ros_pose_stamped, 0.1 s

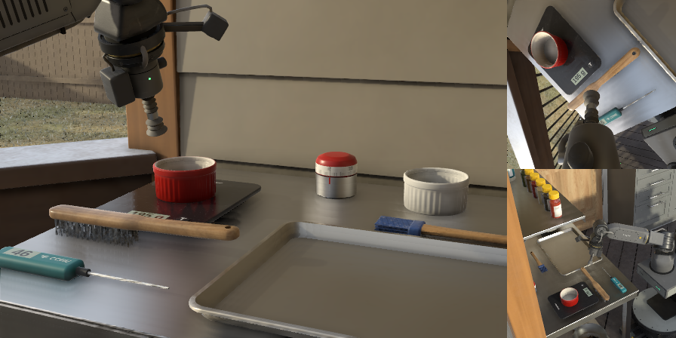R 617 40 146, 37 2 -93, -52 -82 -23, 40. Base. Camera -49 -374 301, 89 39 -25, 40 -92 -2
pose: {position: {x: 0.6166, y: 0.0396, z: 0.1461}, orientation: {x: -0.938, y: 0.291, z: -0.177, w: 0.067}}
gripper: {position: 0.0400}
base: {forward: 0.0000, left: 0.0000, turn_left: 0.000}

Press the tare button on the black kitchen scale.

pose: {position: {x: 0.6033, y: 0.0380, z: 0.1529}, orientation: {x: -0.938, y: 0.291, z: -0.176, w: 0.066}}
base: {forward: -0.0002, left: 0.0000, turn_left: 0.000}
